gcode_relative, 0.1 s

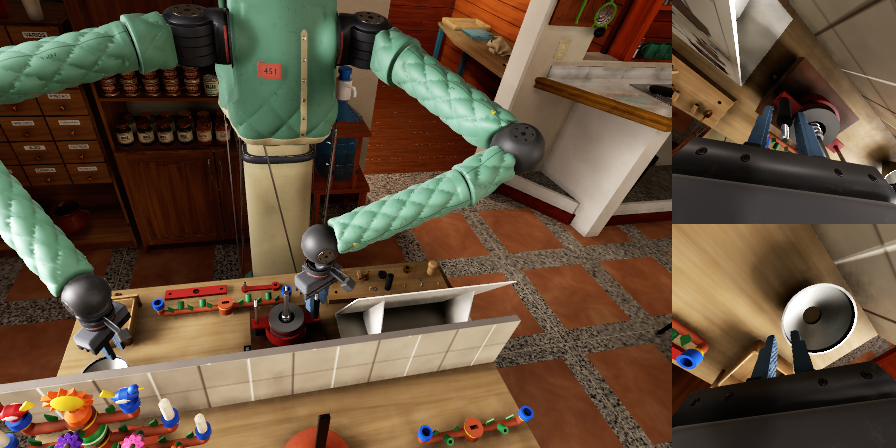R 635 -473 86, 0 0 -100, 86 -50 0, 20. L 632 20 176, 0 0 -100, 50 -87 0, 31. Base. Camera 1236 -127 975, -73 21 -65, 21 97 9

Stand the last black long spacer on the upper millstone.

T2 G91 G1 X-0.3 Y0.8 Z13.7
